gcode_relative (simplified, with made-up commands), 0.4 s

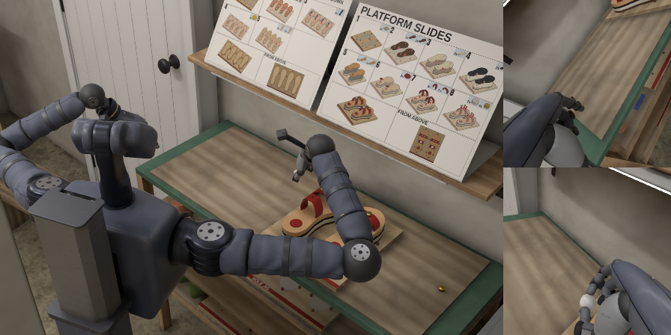R 482 -286 948, -1 34 -94, 100 9 2, 9, tips 18 29 107, 18 63 108, 6 44 65, -10 42 58, -22 41 52. L 462 222 921, 0 0 -100, -64 77 0, 72, tips 15 12 123, 15 -105 123, 6 -43 74, -10 -41 66, -22 -39 60. Base. Camera -837 -717 1991, 74 32 -59, 39 -92 -1

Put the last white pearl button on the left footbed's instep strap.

T1 G91 G1 X-40.0 Y-46.7 Z3.4 A-0.3 B0.4 C2.1 S0.0
T1 M100 (thumb) -0.1 -0.8 1.2
T1 M100 (index) 0.0 0.9 0.9
T1 M100 (middle) 0.0 1.0 -0.9
